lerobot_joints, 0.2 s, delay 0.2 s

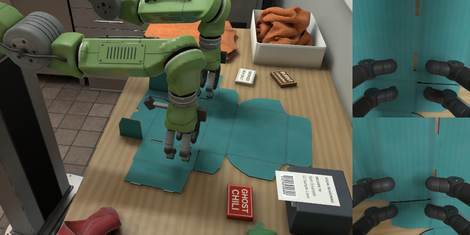R joints -5 0 60 35 41 -116 -46, 553 -142 33, 1 5 -100, 1 100 5, 32, tips 18 -25 132, 18 23 131, -18 23 131, -18 -24 132. L joints -9 8 38 55 47 -125 -36, 554 109 33, 0 -5 -100, 0 100 -5, 30, tips 18 23 131, 18 -23 131, -18 -23 131, -18 23 131. Torso joints 829. Base. Camera 709 -727 613, -22 75 -63, 96 28 0
{"right_j1.pos": -5.2, "right_j2.pos": 0.2, "right_j3.pos": 59.7, "right_j4.pos": 35.3, "right_j5.pos": 41.5, "right_j6.pos": -115.7, "right_j7.pos": -45.7, "right_grip.pos": 26, "right_thumb_x.pos": 18.4, "right_thumb_y.pos": -25.0, "right_thumb_z.pos": 132.0, "right_index_x.pos": 18.4, "right_index_y.pos": 23.2, "right_index_z.pos": 130.7, "right_middle_x.pos": -18.4, "right_middle_y.pos": 23.2, "right_middle_z.pos": 130.8, "right_ring_x.pos": -18.4, "right_ring_y.pos": -24.4, "right_ring_z.pos": 131.5, "left_j1.pos": -9.1, "left_j2.pos": 8.2, "left_j3.pos": 38.2, "left_j4.pos": 55.0, "left_j5.pos": 47.1, "left_j6.pos": -125.4, "left_j7.pos": -36.3, "left_grip.pos": 24, "left_thumb_x.pos": 18.4, "left_thumb_y.pos": 22.6, "left_thumb_z.pos": 131.2, "left_index_x.pos": 18.4, "left_index_y.pos": -23.3, "left_index_z.pos": 130.6, "left_middle_x.pos": -18.4, "left_middle_y.pos": -23.3, "left_middle_z.pos": 130.6, "left_ring_x.pos": -18.4, "left_ring_y.pos": 22.9, "left_ring_z.pos": 131.3, "t1.pos": 829.1, "forward.pos": 0.0, "left.pos": 0.0, "turn_left.pos": 0.0}

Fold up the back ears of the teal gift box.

{"right_j1.pos": 1.9, "right_j2.pos": 16.8, "right_j3.pos": 48.3, "right_j4.pos": 27.0, "right_j5.pos": 44.3, "right_j6.pos": -112.0, "right_j7.pos": -54.7, "right_grip.pos": 24, "right_thumb_x.pos": 18.4, "right_thumb_y.pos": -23.8, "right_thumb_z.pos": 131.4, "right_index_x.pos": 18.4, "right_index_y.pos": 22.9, "right_index_z.pos": 131.2, "right_middle_x.pos": -18.4, "right_middle_y.pos": 22.8, "right_middle_z.pos": 131.2, "right_ring_x.pos": -18.4, "right_ring_y.pos": -23.3, "right_ring_z.pos": 130.6, "left_j1.pos": -1.9, "left_j2.pos": 21.6, "left_j3.pos": 30.6, "left_j4.pos": 45.6, "left_j5.pos": 48.5, "left_j6.pos": -120.2, "left_j7.pos": -46.2, "left_grip.pos": 25, "left_thumb_x.pos": 18.4, "left_thumb_y.pos": 23.5, "left_thumb_z.pos": 131.0, "left_index_x.pos": 18.4, "left_index_y.pos": -23.3, "left_index_z.pos": 130.3, "left_middle_x.pos": -18.4, "left_middle_y.pos": -23.3, "left_middle_z.pos": 130.3, "left_ring_x.pos": -18.4, "left_ring_y.pos": 22.9, "left_ring_z.pos": 130.9, "t1.pos": 829.3, "forward.pos": -0.1, "left.pos": 0.2, "turn_left.pos": 0.0}
